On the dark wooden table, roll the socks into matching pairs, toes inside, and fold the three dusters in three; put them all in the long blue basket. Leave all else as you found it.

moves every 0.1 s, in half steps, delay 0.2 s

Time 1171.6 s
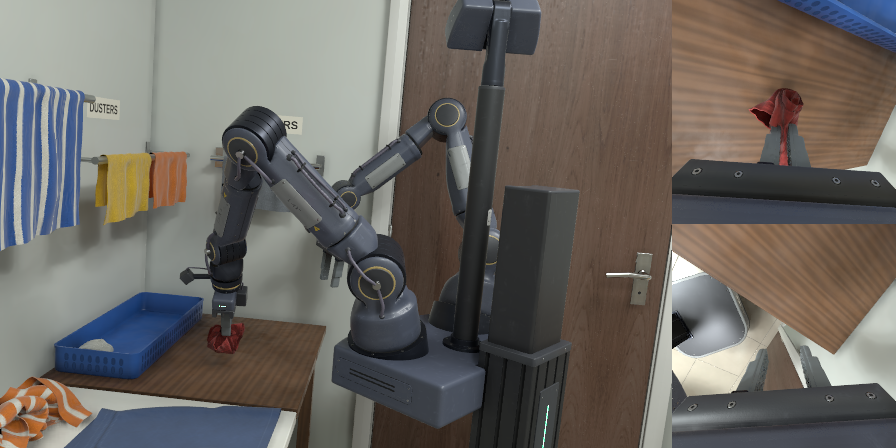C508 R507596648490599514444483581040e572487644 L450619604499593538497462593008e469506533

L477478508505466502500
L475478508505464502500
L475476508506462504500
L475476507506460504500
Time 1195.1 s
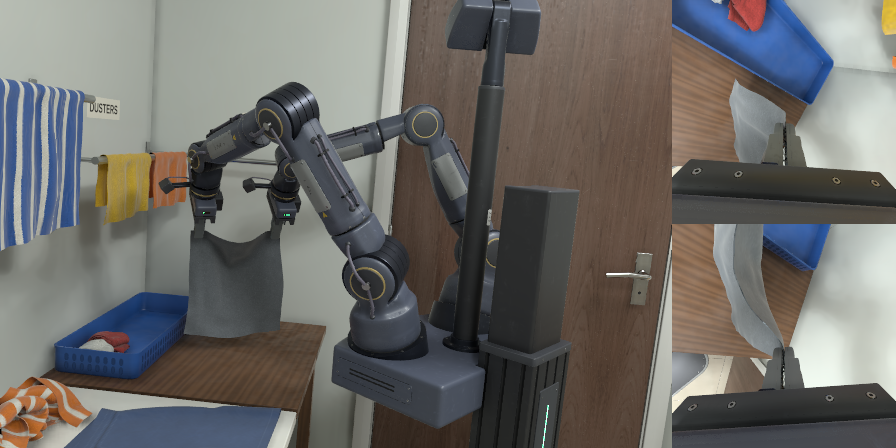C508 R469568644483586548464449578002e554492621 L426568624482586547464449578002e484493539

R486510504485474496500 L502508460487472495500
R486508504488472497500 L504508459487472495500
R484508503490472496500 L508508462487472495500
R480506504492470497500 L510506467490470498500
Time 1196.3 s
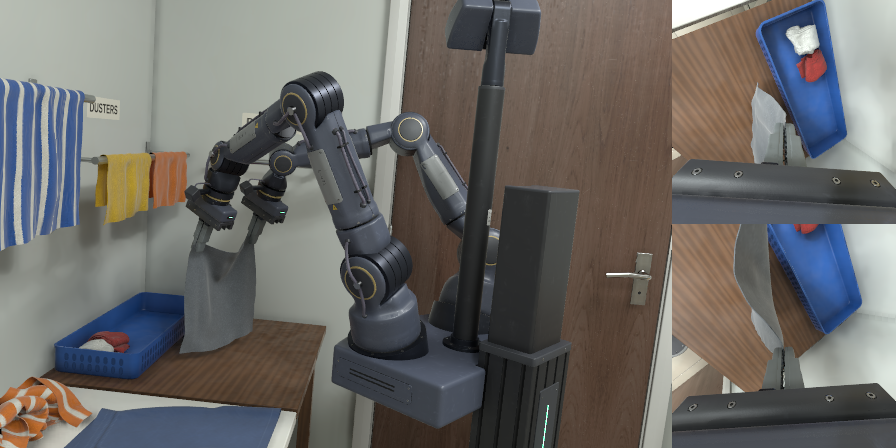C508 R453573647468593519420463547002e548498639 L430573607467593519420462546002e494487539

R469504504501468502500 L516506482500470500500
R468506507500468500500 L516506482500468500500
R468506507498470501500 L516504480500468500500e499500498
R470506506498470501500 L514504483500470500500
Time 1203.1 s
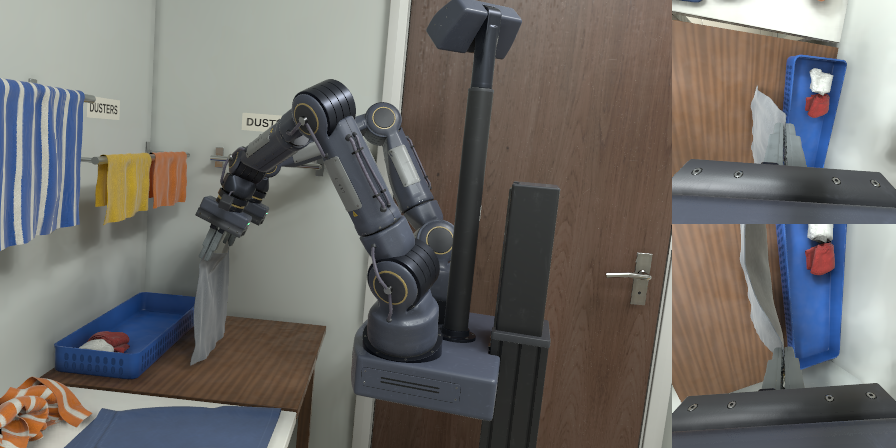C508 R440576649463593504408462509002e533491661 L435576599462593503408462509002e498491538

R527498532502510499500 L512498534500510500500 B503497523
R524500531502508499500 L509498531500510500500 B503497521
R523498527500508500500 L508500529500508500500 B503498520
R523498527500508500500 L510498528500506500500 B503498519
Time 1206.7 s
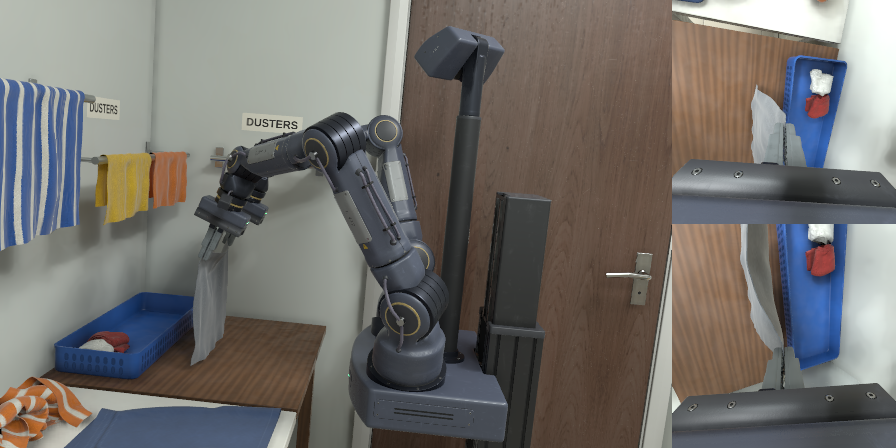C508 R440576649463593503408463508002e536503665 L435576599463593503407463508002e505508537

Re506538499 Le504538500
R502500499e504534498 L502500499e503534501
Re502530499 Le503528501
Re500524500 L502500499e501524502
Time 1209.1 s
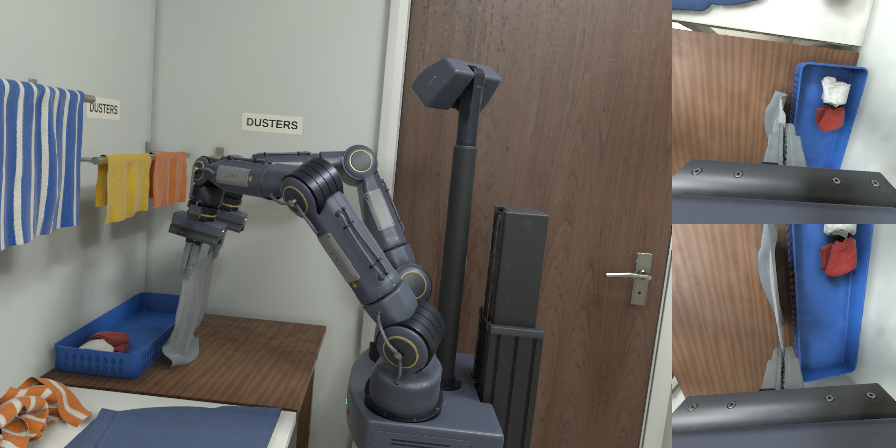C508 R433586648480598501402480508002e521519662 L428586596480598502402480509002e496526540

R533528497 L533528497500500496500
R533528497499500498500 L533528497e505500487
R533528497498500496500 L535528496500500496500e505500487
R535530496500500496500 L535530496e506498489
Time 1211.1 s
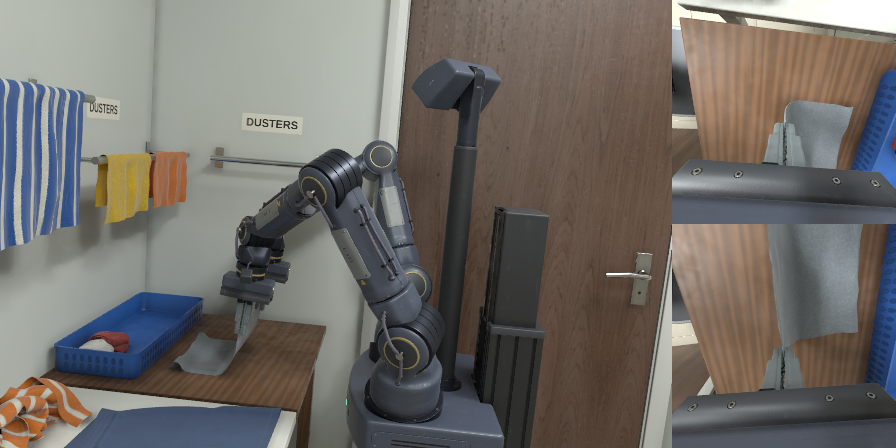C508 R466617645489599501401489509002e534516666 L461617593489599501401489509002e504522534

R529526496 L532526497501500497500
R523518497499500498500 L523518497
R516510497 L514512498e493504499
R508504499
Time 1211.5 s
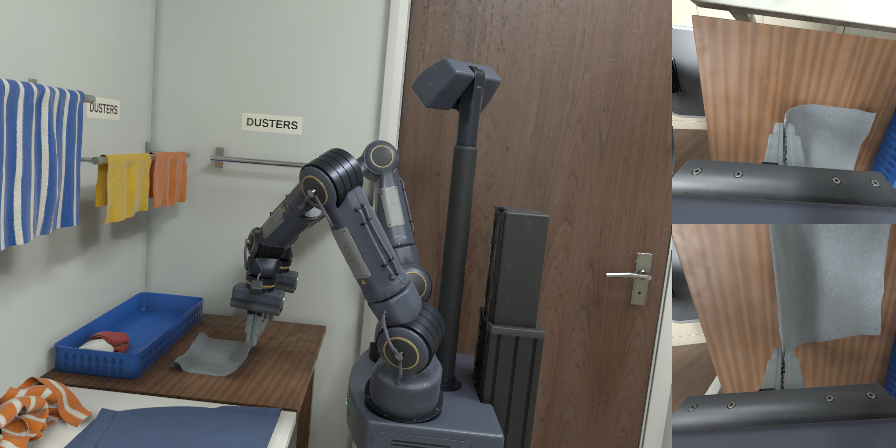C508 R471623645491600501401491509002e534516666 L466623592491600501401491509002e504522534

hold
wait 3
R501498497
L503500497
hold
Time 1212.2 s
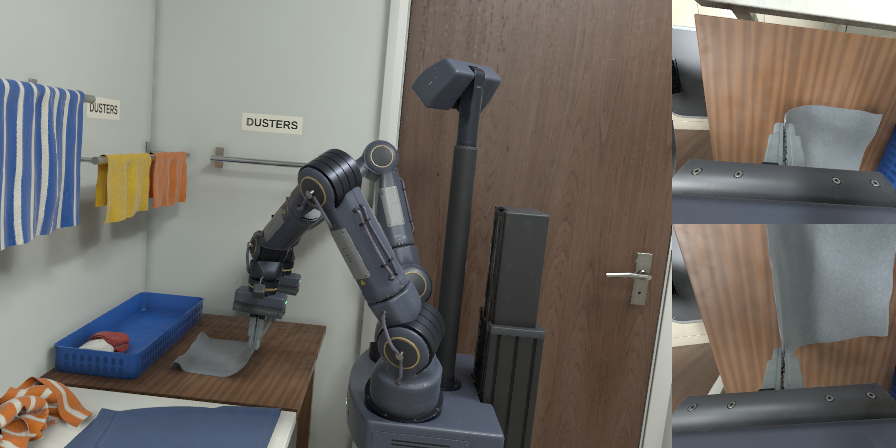C508 R472623645491600501401491509002e534516666 L467623592491600501401491509002e503522534

hold
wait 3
R506500498 L504498498
R510500498 L508498499
R517500499 L517500499
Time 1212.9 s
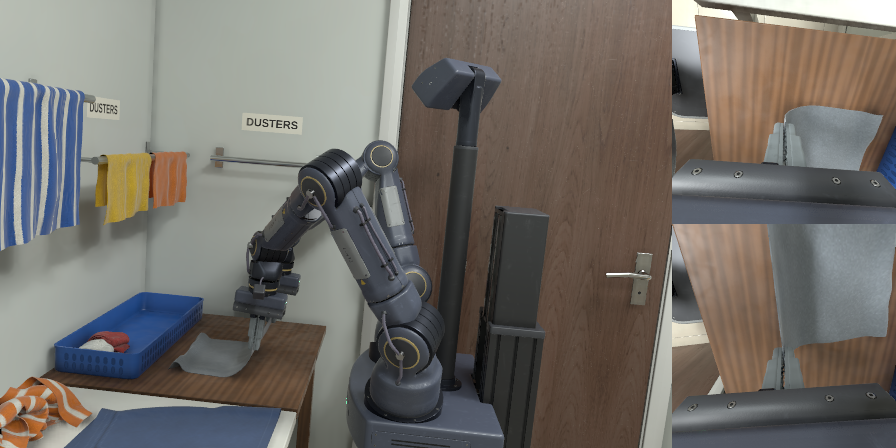C508 R472623644491600501401491509002e534516666 L467624592491600501401491509002e504522534

R522500500 L523500499
R525500498 L528500499
R527500497 L528500499499498498500
R527500497 L525502498
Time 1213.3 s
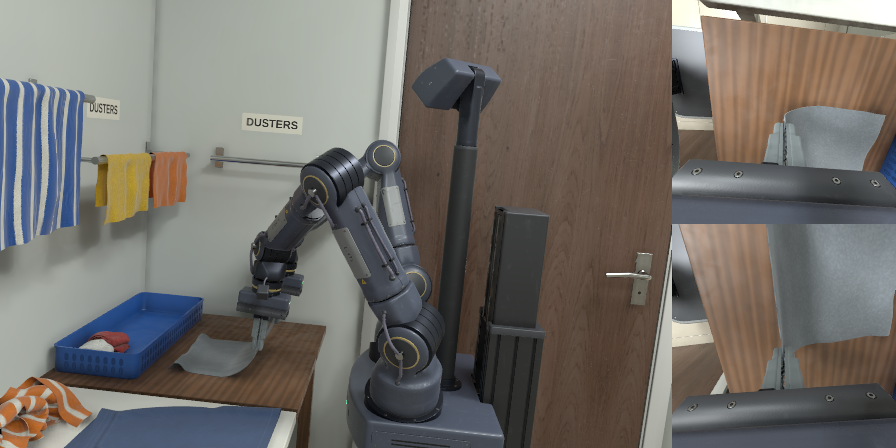C508 R474624644491600501401491509002e536515666 L470624592491600501401491509002e505521533

R525502498 L523502499
R519500498 L519500498
R513500499 L514500498
L508500499
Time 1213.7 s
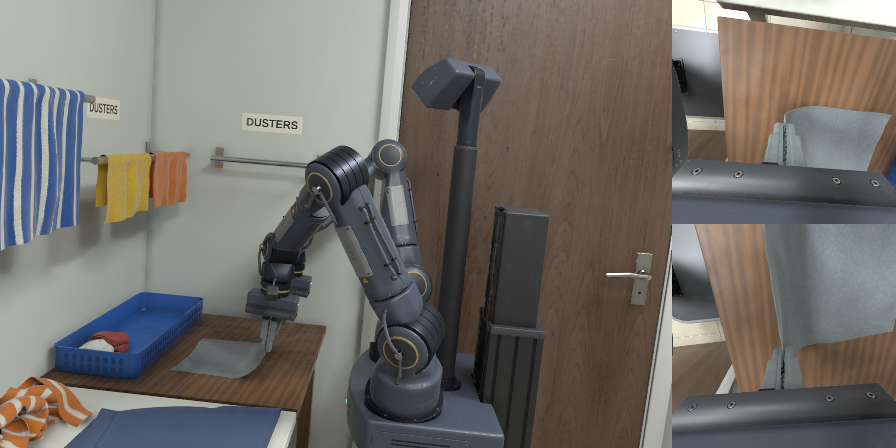C508 R480624644491600501401491509002e539515667 L475624591492600500401492508002e507520533

hold
R502498499 L502498499
hold
hold
R500498500 L498498501
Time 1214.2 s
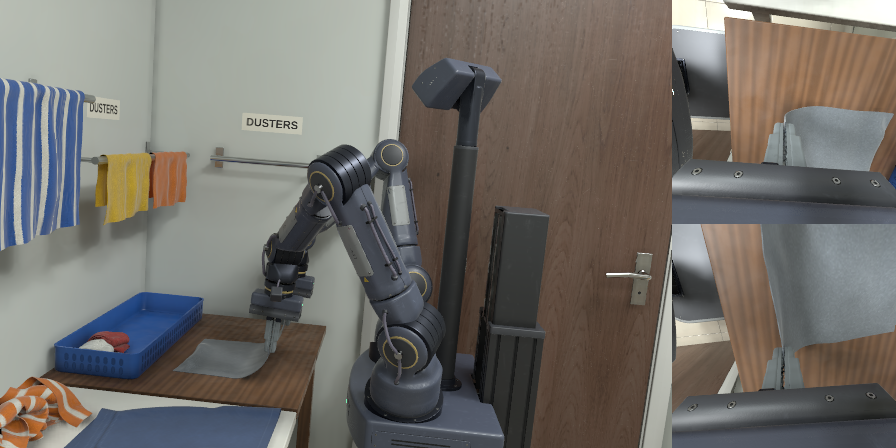C508 R481624644491600501401491509002e540514667 L476624591492600500401492508002e507520533

R494498501499498498500 L494498501501500497500
R486496502499498494500 L485496500500500496500
R478496500499500492500 L478496500499500494500
R474494500501500491500 L475496502501500491500
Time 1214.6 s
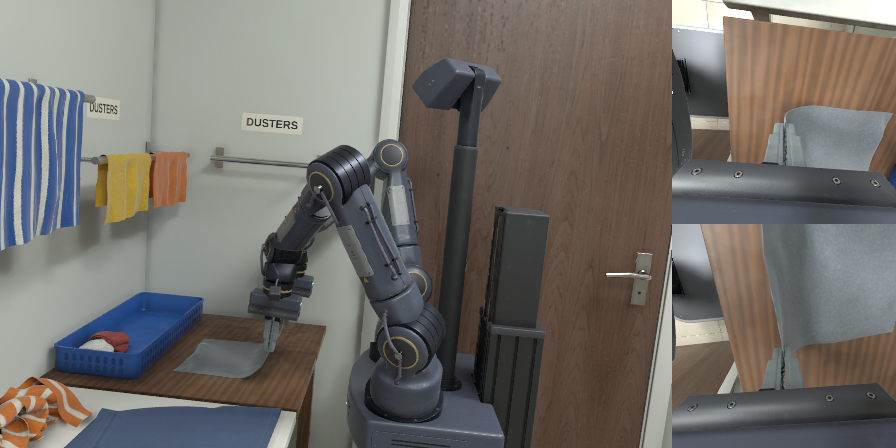C508 R480624644493600500401493508002e539515667 L475624592493600501401493508002e506520533

R473494503501500491500 L472496501500500489500
R473496503501500491500 L470496502500502489500
R473500503498500490500 L473498503498500490500
R474502500499500487500 L475502502500500489500
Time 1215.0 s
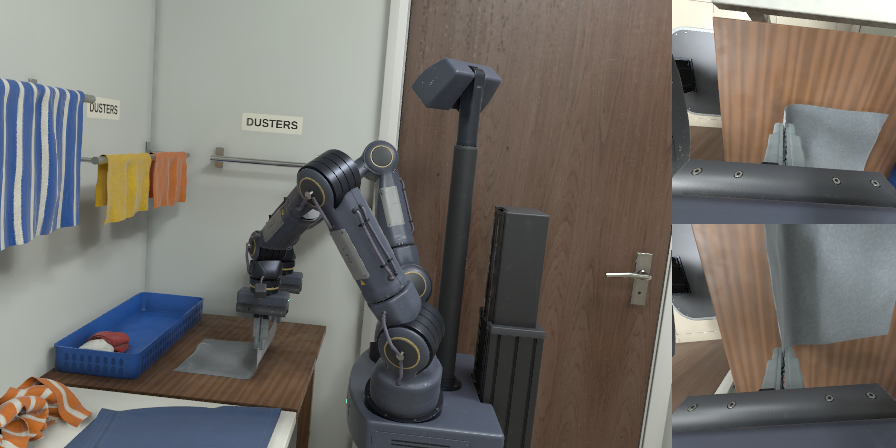C508 R474623645499600500400499508002e534516666 L470623592499600500400499508002e503522534

R474502500499500487500 L474504500500500489500
R475504502499500487500 L474504500499500487500
R473504503499500487500 L475504502499500487500e465528504
R475508502499500487500 L475508502499500487500
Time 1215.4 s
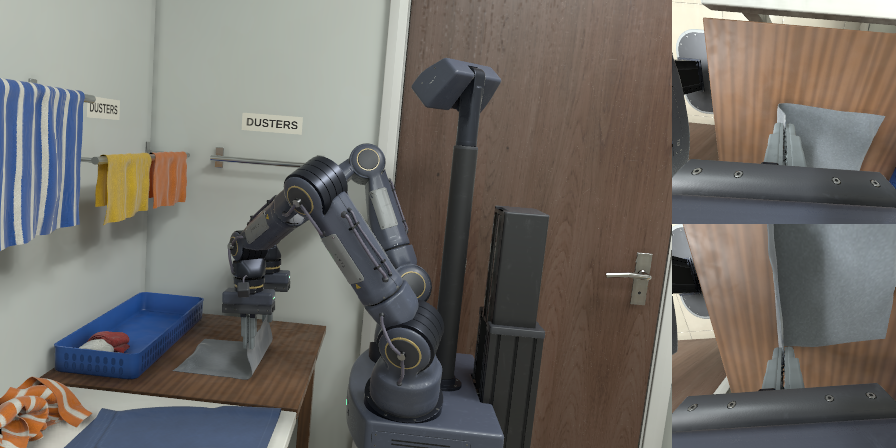C508 R469624645507600499401507508002e526518665 L464624592507600500401507509002e497526535

R477510501500500489500 L476510499499500487500
R478514500500500489500 L478514500499500487500
R478516500499500487500 L479516502499500487500
R479516502499500487500 L478518500499500487500
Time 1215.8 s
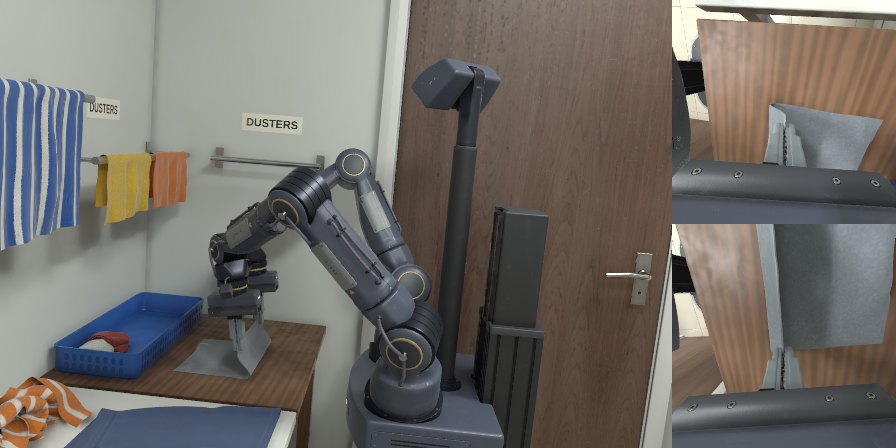C508 R463626645517599498402517508002e515523664 L458626593517598499402517509002e489533537

R479516502499500487500 L480516500499500487500
R481518502499500487500 L483518501499500487500
R483520501499500487500 L483520501500500489500
R486522502500500489500 L485524500500500489500
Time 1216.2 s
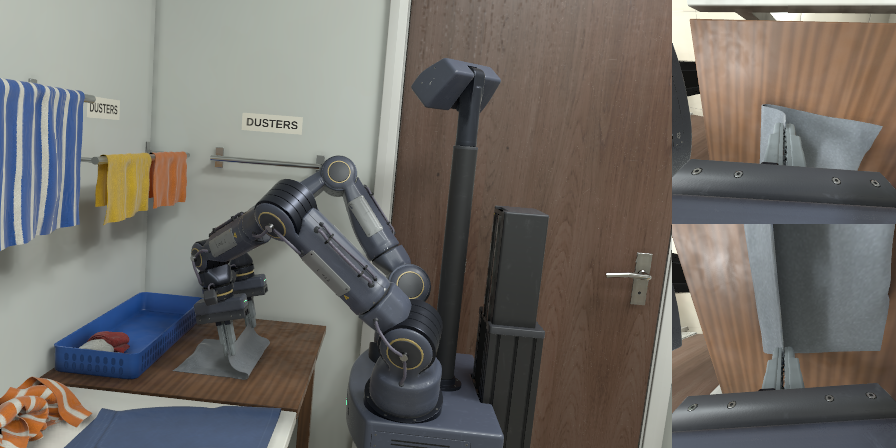C508 R459629646525597498404525508002e508527663 L454629593525597498404525508002e484538539

R487524501500500489500 L487524501500500489500
R489524500500500489500 L489524500498500490500
R489524500500500489500 L489522500498500490500
R493516499499500494500 L493516499499500492500
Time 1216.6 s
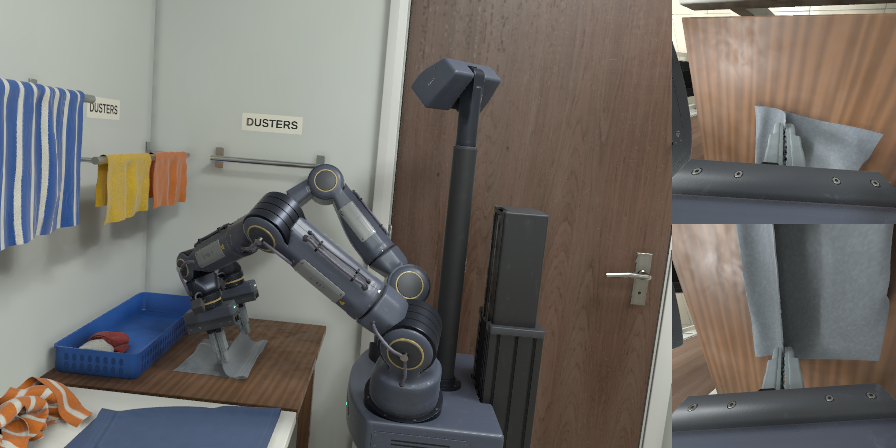C508 R455635646534594497406534508002e499535662 L450635594534594497406534508002e478546542

R496510500500500496500 L496510500
L500504500
hold
hold
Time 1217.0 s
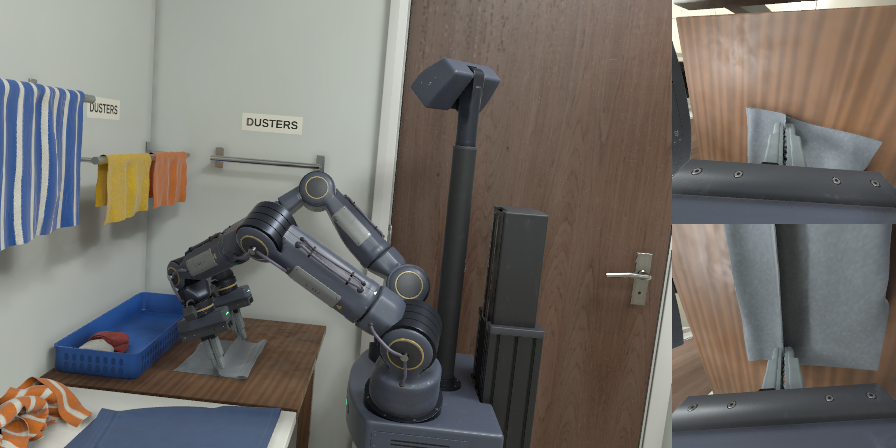C508 R454638646537593497408537508002e496538662 L449637594537593497408537508002e476549544

hold
R502500499500500500526 L502498499500500500526
hold
hold
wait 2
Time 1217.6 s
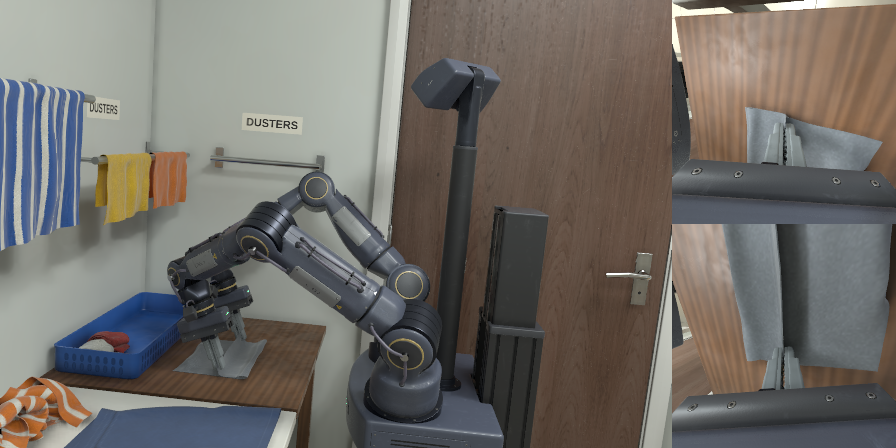C508 R454638646537593497408537508002e495539661 L449638594537593497407537508006e476549544

hold
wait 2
R496496500500500504500 L496498500502500504500
R489494500500500511500 L487496501501500508500
R478492500502500519500 L477492501501500517500
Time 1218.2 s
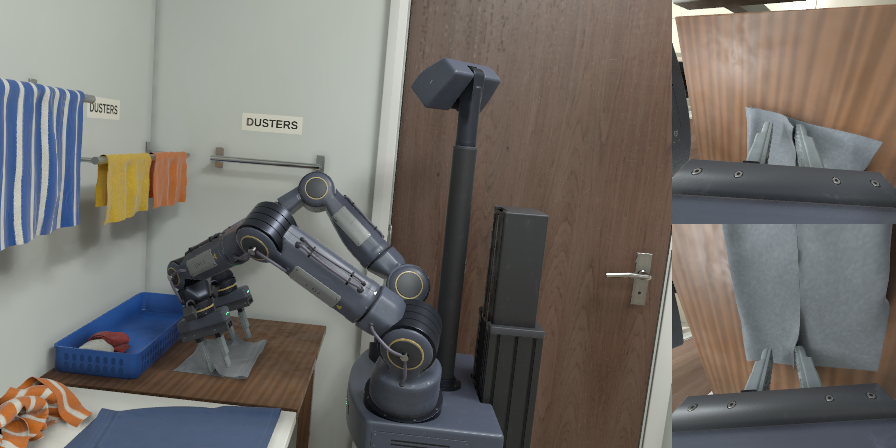C508 R454638646537593497408537508028e495539662 L449638594537593497407537508028e476549544

R470492502501500523500 L468492503501500523500
R462492503502500525500 L462492503502500525500
R462494503503500523500 L460494504501500523500e504494498
R463496500502500521500 L461496506502500521500
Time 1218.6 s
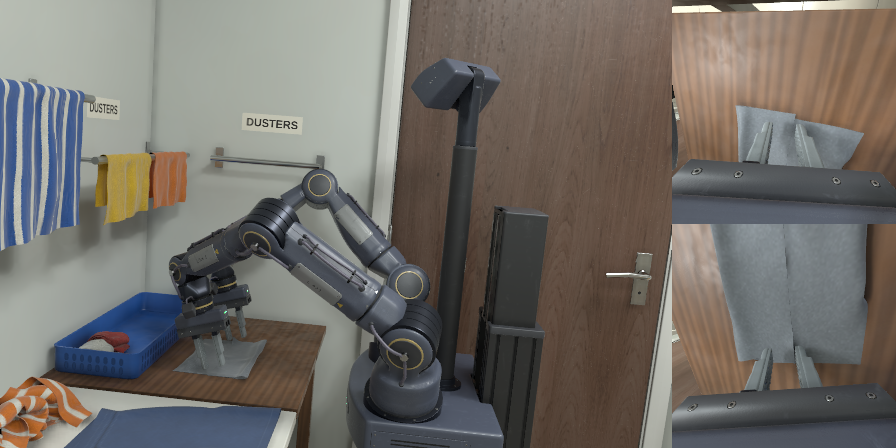C508 R448636647525597498403525508028e498536662 L443637594525597498404525508028e478546544

R464498502502500519500 L462498508501500517500
R464498502501500517500 L462498508501500517500
R467500503500500515500 L465502509503500516500
R470506502501500513500 L467506505502500514500
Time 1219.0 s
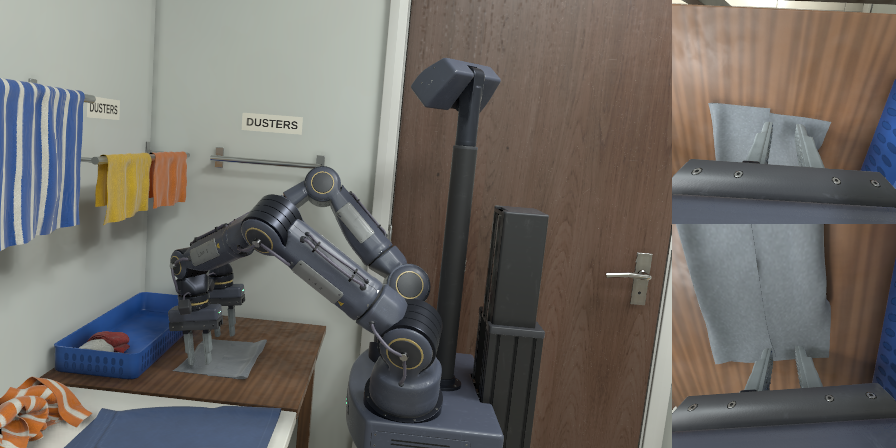C508 R441636647512599499401512508028e499535662 L436636596513599499401513509028e478546544

R472512501501500513500 L469512504501500513500
R478512500502500510500 L477510503499500509500
R487508501501500506500 L485508500501500506500
R494502501
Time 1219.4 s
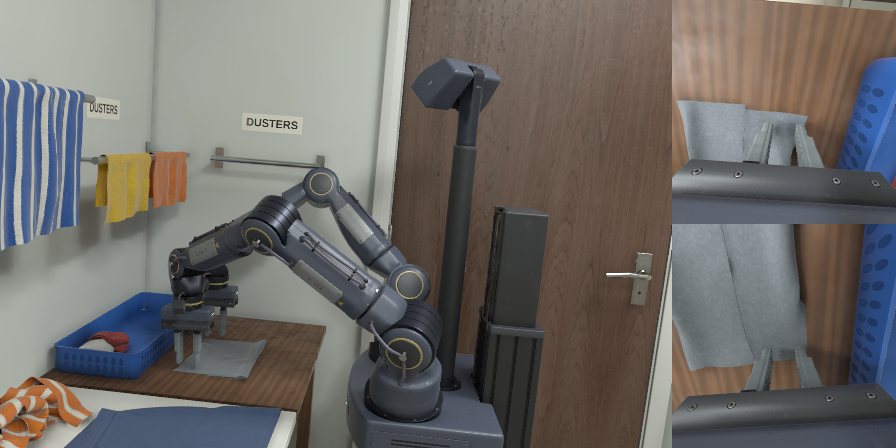C508 R434638648502600500400502508028e497536661 L428638597502600500400502509028e477547547

hold
hold
hold
R502500499 L504500500
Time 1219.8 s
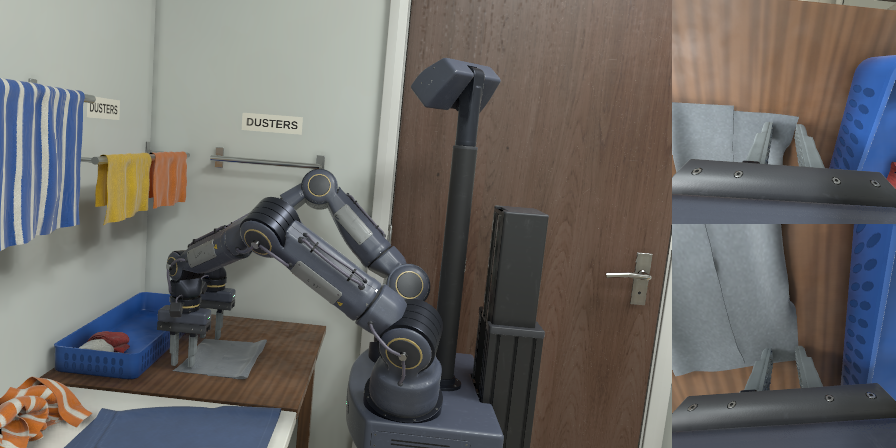C508 R433639648500600500400500508028e497537661 L427639597501600500400501509028e477547547

R502504499501502502500 L506504499501500502500
R503506501 L507506501
R503504501 L506504499
L506502499
hold
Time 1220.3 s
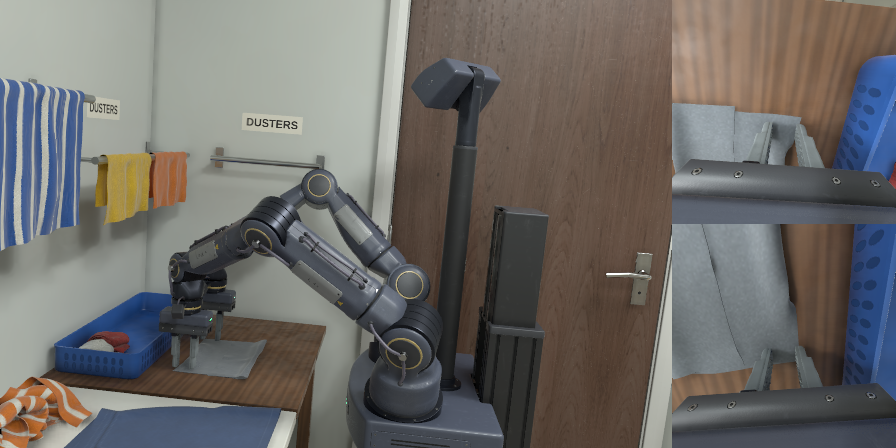C508 R433640648500600500400500509028e497537661 L428640597500600500400500509028e477547547

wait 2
R502500499
R502504499 L502502499
R502506499 L502504499
R502506499 L502506499
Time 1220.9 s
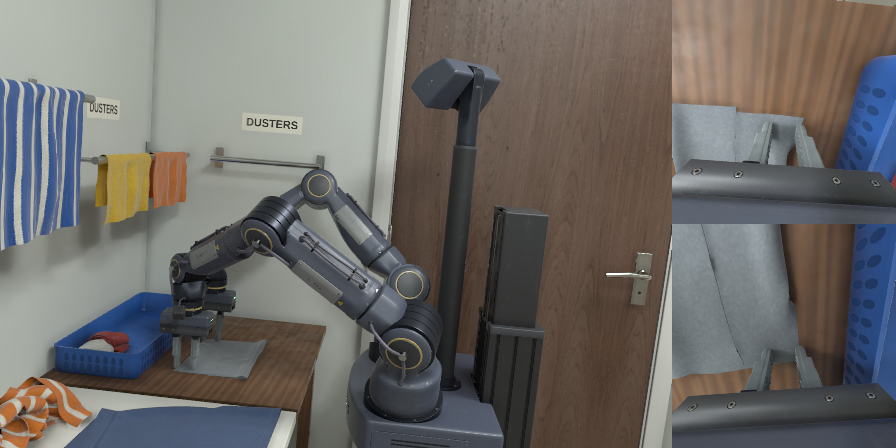C508 R433640648500600500400500509028e497537661 L428640597500600500400500509028e478547547

R502504499 L502506499
R502506499 L502506499
L502508499
L502506499
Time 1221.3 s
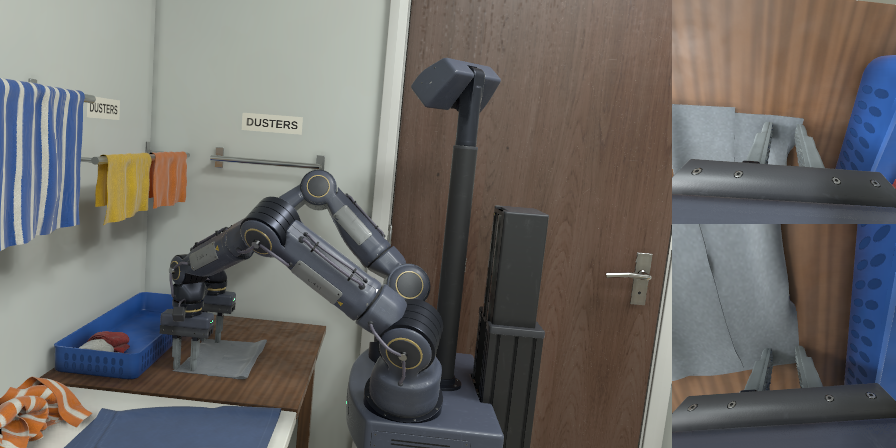C508 R433641648500600500400500509028e496537661 L428641597500600500400500509028e477547547

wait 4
R504506498500500500490 L504504498500500500490
R508506499500500500490 L506504499500500500490
R513504499500500500490 L511504500500500500490
R514504498 L516504497
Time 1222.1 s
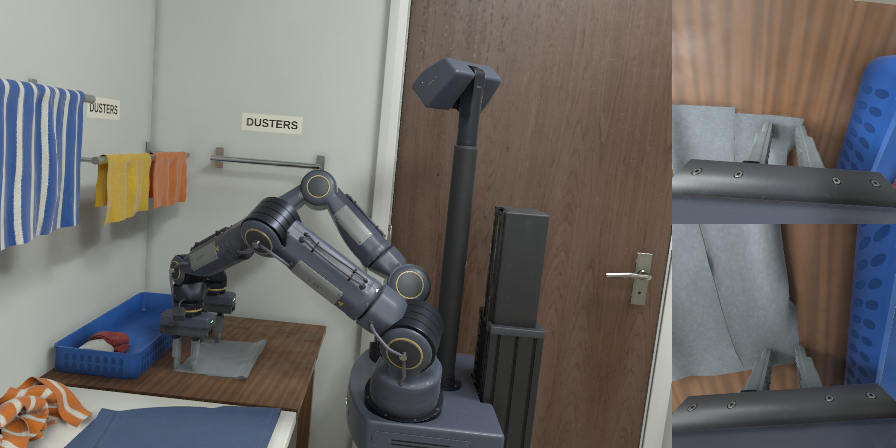C508 R433641648500600500400500509028e496537661 L428641597500600500400500509028e477547547

R514504498500500500490 L516504497
R513504499500500500491 L512504497500500500490
R511504500500500500491 L510504498500500500491
R506506499500500500495 L506504499500500500495
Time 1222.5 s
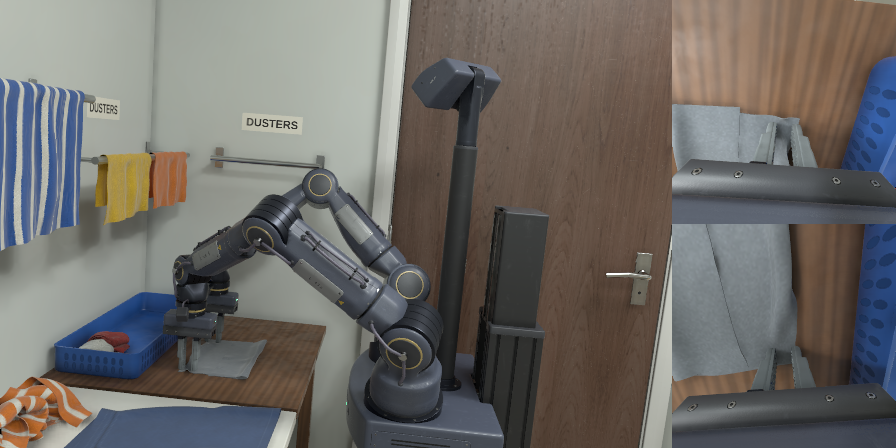C508 R435641648499600500400499509009e498536661 L430641597500600500400500508009e478546546

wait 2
L504506498
hold
L504506498500500500490
hold
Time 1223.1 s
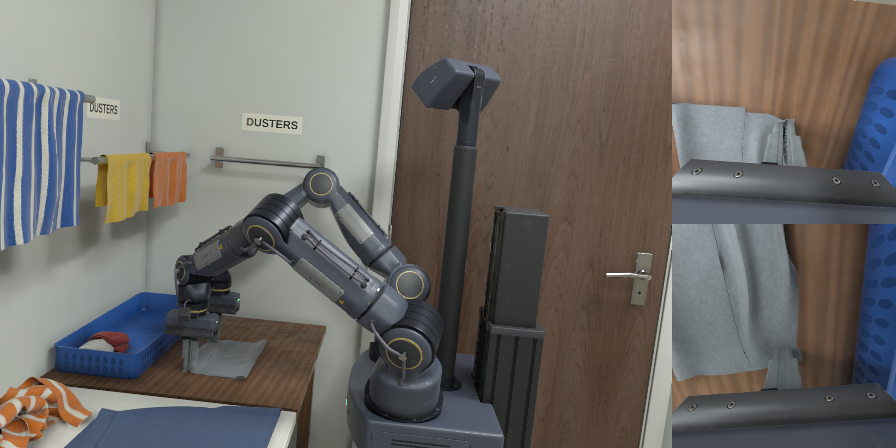C508 R435641648499600500400499509000e498536661 L431641597500600500400499508003e478545546

hold
R502496499
R504494498
R504492498501498497500
R504490498
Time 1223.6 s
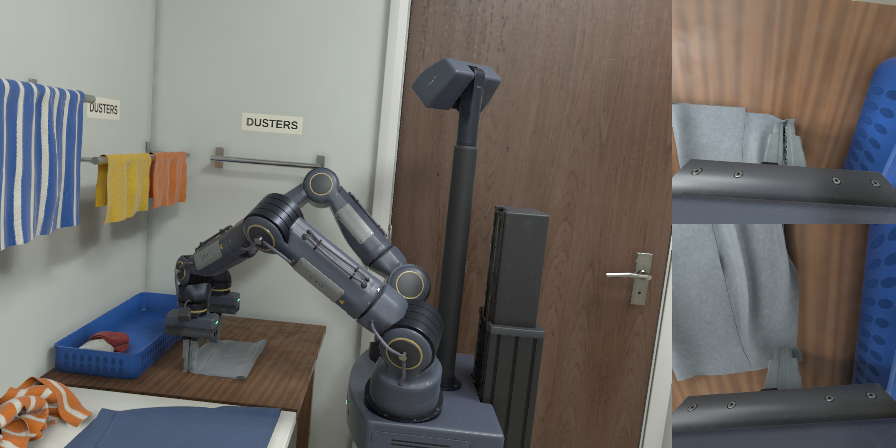C508 R435640648499600500400499509000e498536661 L431641597499600500400499508003e479545546

R501490497
hold
hold
hold
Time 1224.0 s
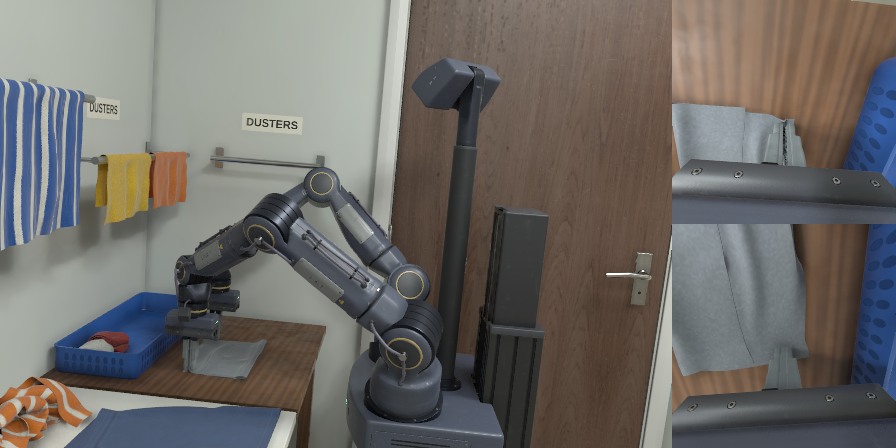C508 R436639648501600500400501508000e498535661 L431641597499600500400499508003e479545546

R502500499500500500540
R502500499500500500540
R502500499500500500540
R502498499500500500540
R502498499500500500540
R502498499500500500527
hold
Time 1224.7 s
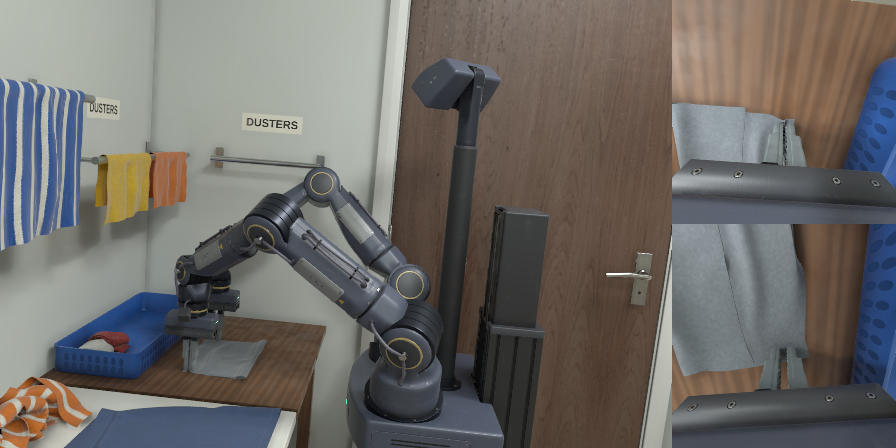C508 R436639648501600500400501508022e498535661 L431641597499600500400499508003e479545546

hold
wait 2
R501502497499500503500
R503504497
hold
